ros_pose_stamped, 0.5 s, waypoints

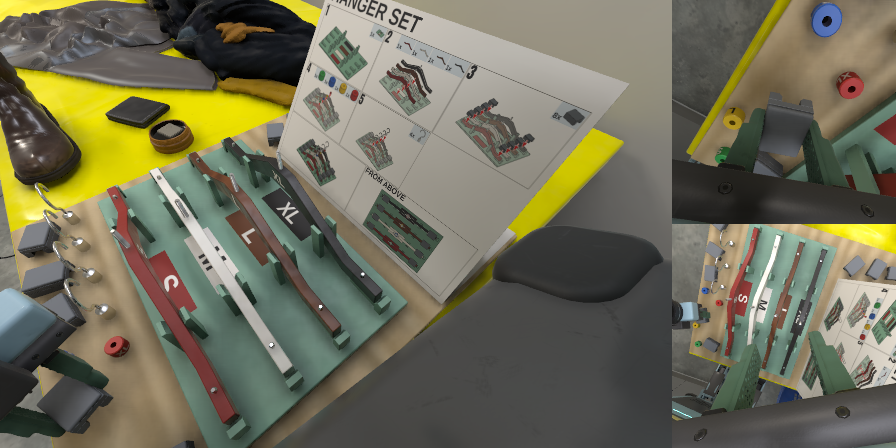R 555 -139 458, 13 18 -97, 59 -81 -7, 46. L 404 154 61, -18 -9 -98, 49 -87 -1, 36. Base. Head -34 52. Camera 218 -42 410, 51 -34 -79, -56 -83 0
right_pose: {position: {x: 0.5551, y: -0.1388, z: 0.4582}, orientation: {x: -0.946, y: -0.305, z: -0.091, w: 0.065}}
right_gripper: {position: 0.0461}
left_pose: {position: {x: 0.4041, y: 0.1543, z: 0.0614}, orientation: {x: 0.962, y: 0.254, z: -0.097, w: 0.022}}
left_gripper: {position: 0.0356}
base: {forward: 0.0000, left: 0.0000, turn_left: 0.000}
head: {pan: -0.591, tilt: 0.909}

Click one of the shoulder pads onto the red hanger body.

right_pose: {position: {x: 0.5552, y: -0.1388, z: 0.4581}, orientation: {x: -0.946, y: -0.305, z: -0.091, w: 0.065}}
left_pose: {position: {x: 0.3446, y: 0.0713, z: 0.0925}, orientation: {x: 0.988, y: 0.116, z: -0.097, w: 0.006}}
left_gripper: {position: 0.0000}
base: {forward: 0.0000, left: -0.0001, turn_left: 0.000}
